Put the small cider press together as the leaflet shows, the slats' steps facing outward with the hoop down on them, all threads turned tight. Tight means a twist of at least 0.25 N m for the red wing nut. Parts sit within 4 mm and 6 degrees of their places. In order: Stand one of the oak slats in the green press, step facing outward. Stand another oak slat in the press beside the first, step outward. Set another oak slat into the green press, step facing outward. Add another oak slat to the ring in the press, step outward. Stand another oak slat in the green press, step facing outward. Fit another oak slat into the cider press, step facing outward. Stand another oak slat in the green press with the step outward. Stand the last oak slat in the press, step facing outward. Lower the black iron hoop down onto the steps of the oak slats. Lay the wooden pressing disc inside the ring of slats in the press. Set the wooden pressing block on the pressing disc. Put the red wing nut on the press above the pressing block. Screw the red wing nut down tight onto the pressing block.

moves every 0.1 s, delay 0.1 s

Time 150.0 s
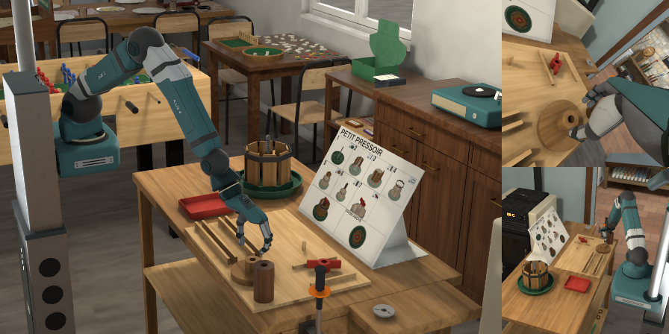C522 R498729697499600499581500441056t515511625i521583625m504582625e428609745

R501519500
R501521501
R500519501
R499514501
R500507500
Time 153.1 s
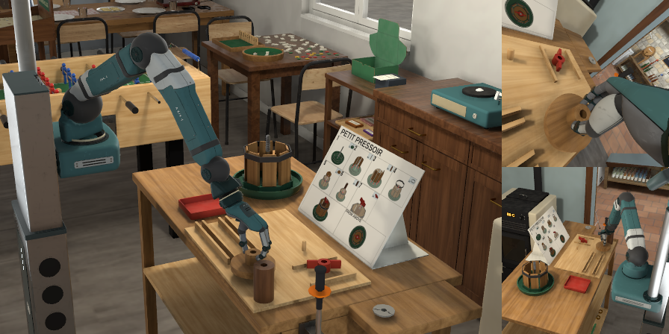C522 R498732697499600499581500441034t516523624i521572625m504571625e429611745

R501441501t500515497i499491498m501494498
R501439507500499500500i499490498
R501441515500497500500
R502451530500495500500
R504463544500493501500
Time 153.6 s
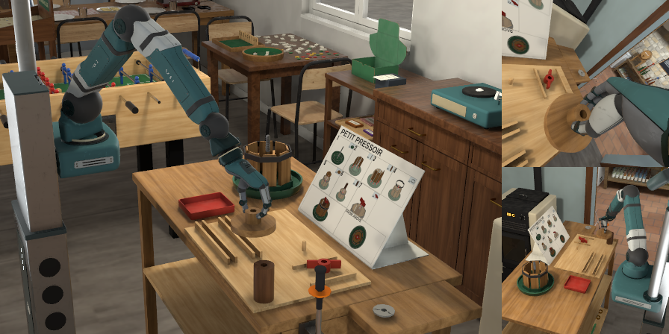C522 R498703700500600498582499442033t515523624i521572625m504571625e418594755

R505477554500491501500
R506489560500489501500
R506497563501489500500
R507499564501488500500
R507500564500488500500
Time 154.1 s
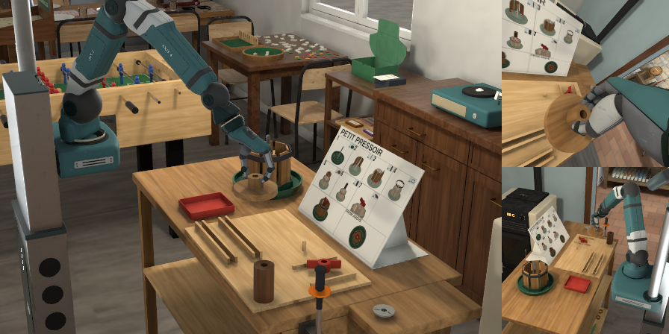C522 R500692727499600498590500457033t515523624i521572625m505571625e411585768

R507500564500487500500
R507500565501487500500
R506500566501487501500
R506501566501487500500
R506501565500486500500
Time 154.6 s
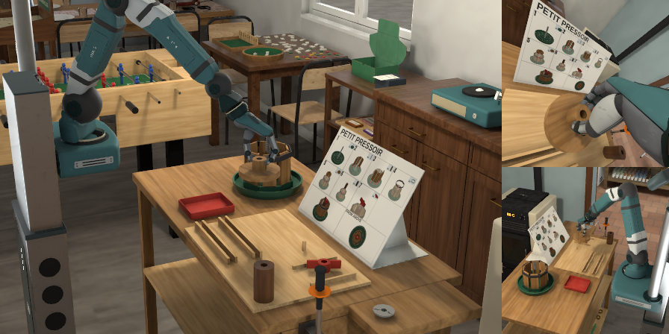C522 R503691758499600498598500479033t515523624i521572625m505571625e408583778

R506500565500486500500
R506500566501486500500
R506500567501487500500
R506501567501487500500
R506500566501487500500
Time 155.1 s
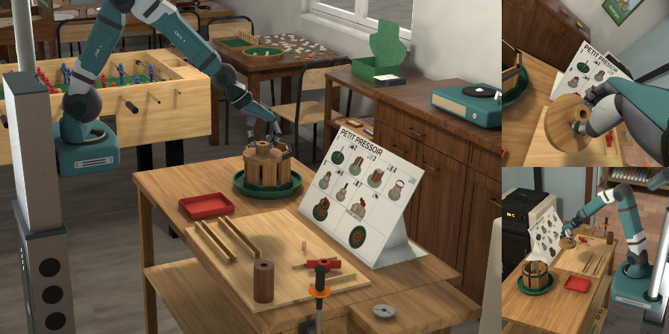C522 R506691794500600498600500505033t515523624i521572625m505571625e410583789

R506500566500487500500
R505500566500487500500
R505500566501487500500
R505501566501488500500
R505501565501489500500
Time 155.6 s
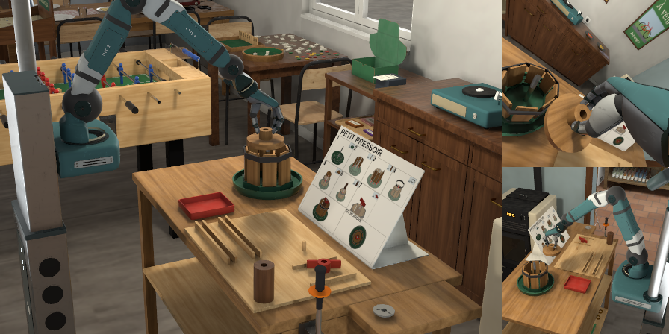C522 R509691823500600498596501526033t515523624i521572625m505571625e414585796

R504501560501490500500
R503501552501491499500
R502504539501494499500
R501506526501496500500
R500505514500498500500
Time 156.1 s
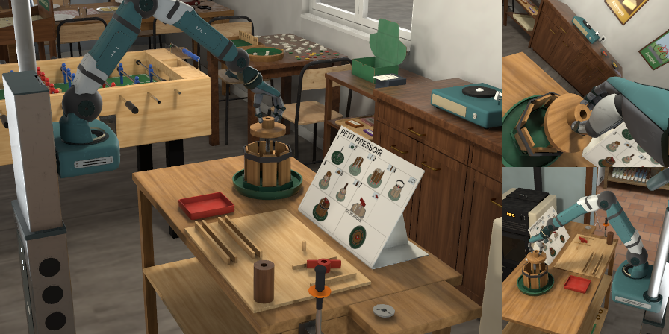C522 R512692850500600498591500542033t515523624i521572625m505571625e419591806

hold
R500500501
hold
R500501500
R500505500t502515497
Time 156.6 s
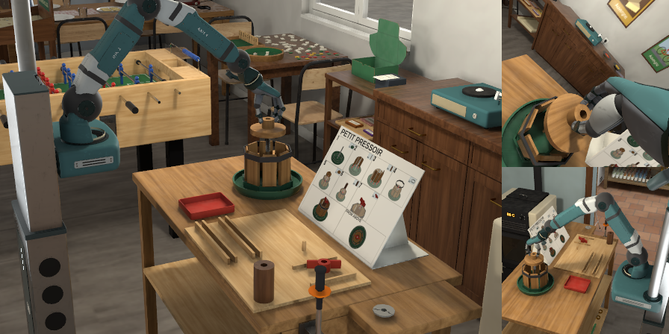C522 R512694853500600498590501543033t515523624i521572625m505571625e421592808

R500510500500499500500
R500513500
R500515500
R500519500500500500500
R500524500
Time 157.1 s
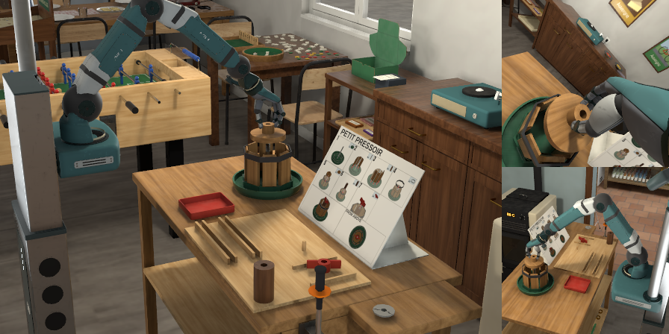C522 R512699853500600498590501544033t516523625i521572625m505571625e423594809

R500529500
R500532500
R499533500t500515497
R499532499
R500530499
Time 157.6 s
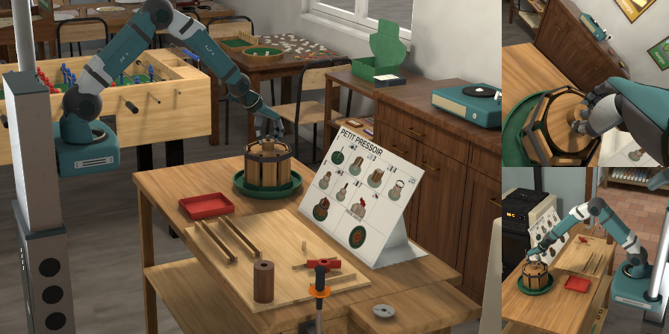C522 R512714854500600498590501544033t516523625i521572625m505571625e430601812

R500527500
R500520500
R500513500
R500506500
hold
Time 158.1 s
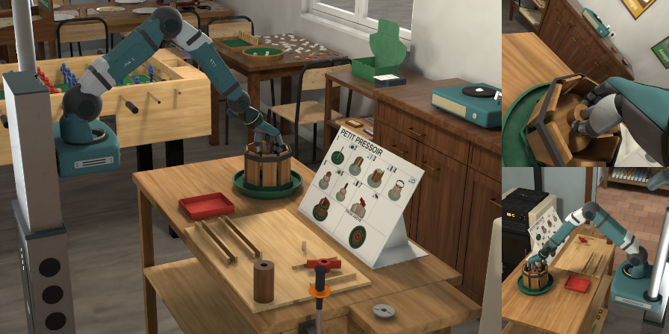C522 R512727853500600498590501544033t516523625i521572625m505571625e435607814

hold
R499500499t500512498i500493499m500496499
Rt500504500i500498500m500499500
Rt500499500i500501500m500501500
Rt500497500i500503500m500503500
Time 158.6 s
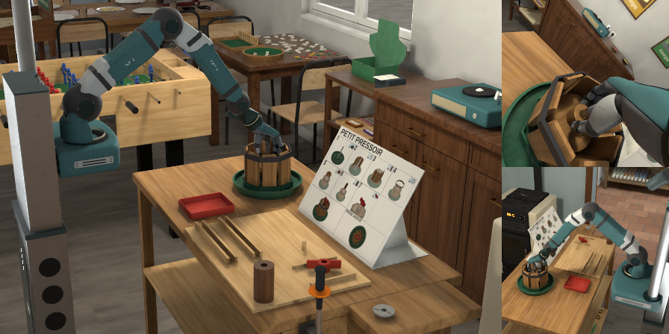C522 R512728853500600498590501544035t516522625i521572626m504571625e435608815

Rt500495500i500505500m500505500
Rt500493500i500506500m500506500
Rt499495500i500503500m500504500
hold
hold
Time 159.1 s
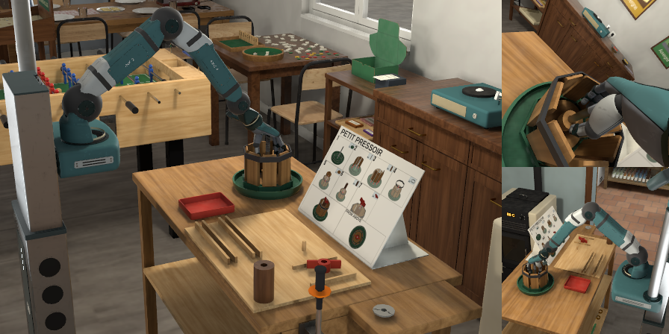C522 R512728853500600498590501544047t515515625i521578626m504578625e435608815

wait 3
R500491500
R501481500
R500470500
R500464500
R500461500
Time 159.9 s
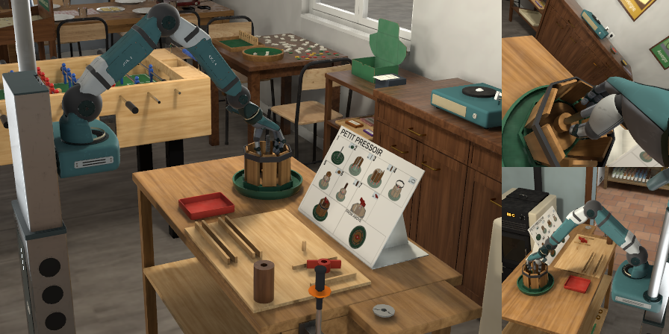C522 R512721853500600498590500544047t515515625i521578626m504578625e432604813

R500463500
R500471500
R500480500
R500490500
hold
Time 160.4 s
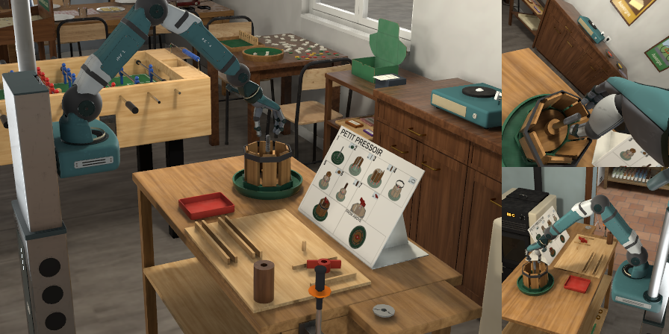C522 R512704853500600498590501544047t515515625i521578626m504578625e425596810

hold
R500500500
R500499498t500496500i500505500m500505500
R500494490500502500500t500491500i500510500m500510500
R499490478500504500500i500509500
R498491461500507500500
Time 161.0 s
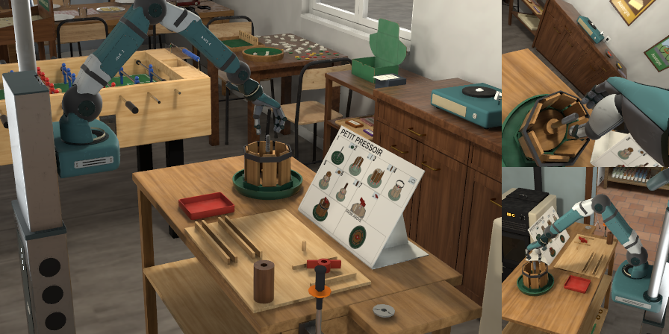C522 R512702852500600498590501543055t515512625i521582626m504582625e424595809

R498494448500509500500
R499497440500511500500t500499499
R499499435500512500500
R498500433500513500500
R498500432500513500500
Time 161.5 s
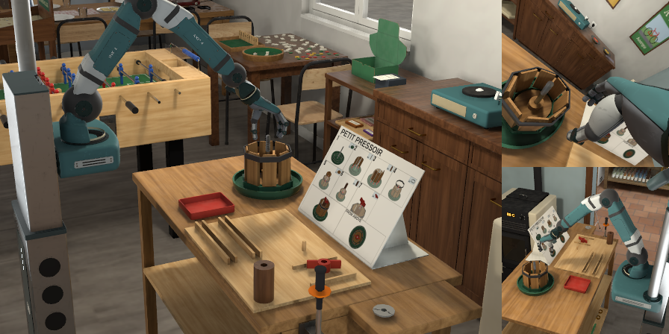C522 R511699826500600499596500527066t515507624i521587626m504587625e419589798

R498500431499513501500
R499500431499514501500
R499500431500514500500
R498500430499514500500
R498500430499514500500
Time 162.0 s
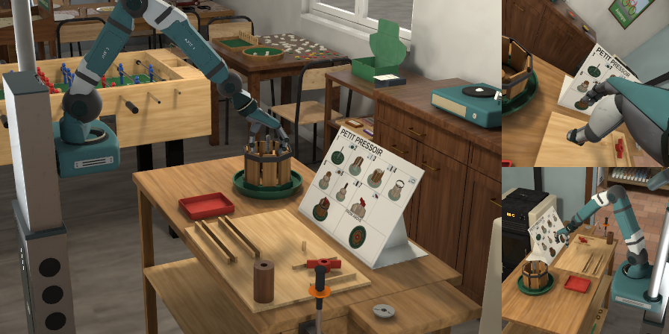C522 R509700792500600499600501503066t515506624i521587626m504587625e417586787

R498500430499514500500
R498500430499514500500
R498500430499514500500
R498500430500514500500
R497500430499513500500
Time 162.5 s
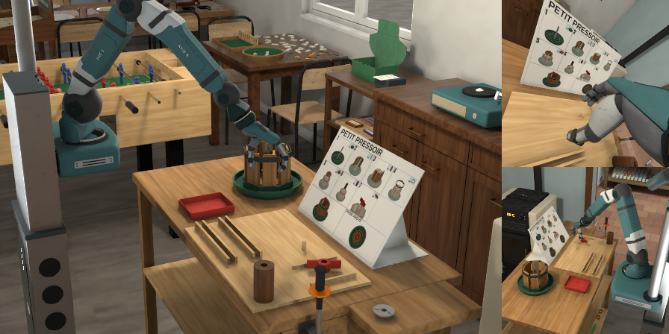C522 R508699758499600499597501478066t515506624i521587626m504587625e417587776

R497500430499513500500
R497500430499513500500
R497500431499512500500
R497500431499512500500
R497500430499511499500
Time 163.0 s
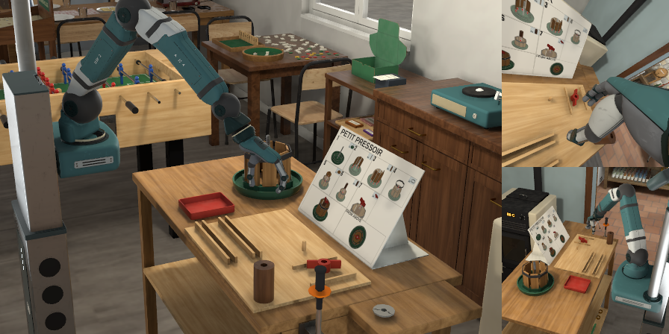C522 R507699723499600499590501456066t515506624i521587626m504587625e419591764

R497500430499511499500
R496501431500510500500
R496503432500510500500
R497513435499509500500
R497524441499508499500
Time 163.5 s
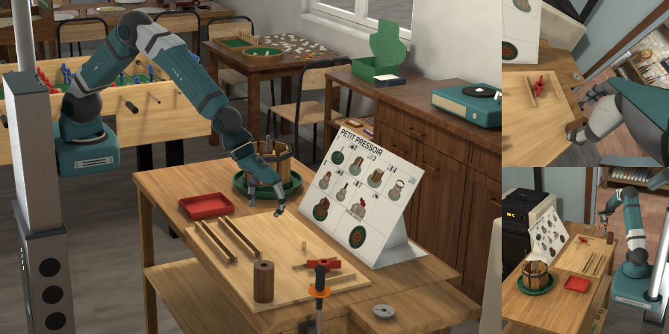C522 R505700688498600500579501439066t515506624i521587626m504587625e422600749

R498535456499505499500
R498540471499503499500
R499536485
R499527494
R499514498
